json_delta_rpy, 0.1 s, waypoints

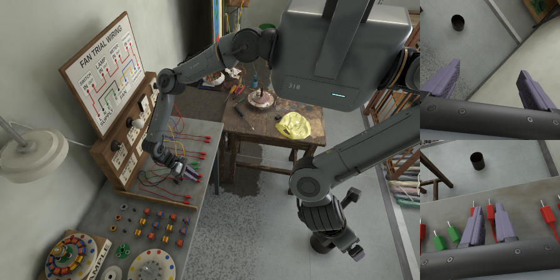R 248 -412 38, -11 70 -71, 99 15 -1, 21. L 457 153 387, -22 48 -85, 67 71 22, 94. Camera 771 -65 1040, -59 -28 -76, -39 92 -4

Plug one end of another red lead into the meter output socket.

{"right": {"position": {"x": -1.6, "y": 5.8, "z": -12.0}, "rotation": {"roll": -0.1, "pitch": -0.1, "yaw": 0.0}}, "left": {"position": {"x": 0.0, "y": -0.3, "z": 0.0}, "rotation": {"roll": 0.0, "pitch": 0.0, "yaw": 0.7}}}
